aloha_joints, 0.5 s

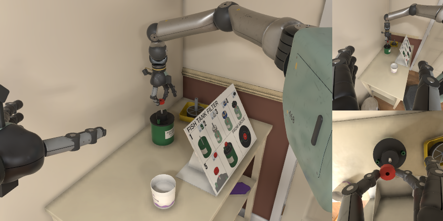R joints 95 71 -114 63 -73 10 -155, 469 -648 1047, -1 0 -100, -54 -84 0, 27, tips 0 -23 144, 23 81 144, 0 21 146, -23 78 145. L joints 89 47 -66 82 -61 56 140, 579 85 1435, -15 -95 -29, -98 18 -7, 126, tips 0 76 145, 23 -74 147, 0 -74 147, -23 -74 147. Torso joints 922. Base. Camera 364 466 1713, 6 -84 -54, -100 -5 -3
[1.548, 0.812, -1.147, 1.435, -1.067, 0.975, 2.451, 1.00, 0.000, 0.076, 0.145, 0.023, -0.074, 0.147, 0.000, -0.074, 0.147, -0.023, -0.074, 0.147, 1.650, 1.244, -1.997, 1.098, -1.274, 0.180, -2.699, 0.21, 0.000, -0.023, 0.144, 0.023, 0.081, 0.144, 0.000, 0.021, 0.146, -0.023, 0.078, 0.145, 0.922, 0.000, 0.000, 0.000]

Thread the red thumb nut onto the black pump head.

[1.548, 0.813, -1.146, 1.436, -1.067, 0.975, 2.453, 1.00, 0.000, 0.076, 0.145, 0.023, -0.074, 0.147, 0.000, -0.074, 0.147, -0.023, -0.074, 0.147, 1.593, 1.219, -2.006, 1.038, -1.219, 0.207, -2.717, 0.10, 0.000, -0.003, 0.137, 0.023, 0.080, 0.145, 0.000, -0.009, 0.132, -0.023, 0.078, 0.145, 0.922, 0.000, 0.000, 0.000]
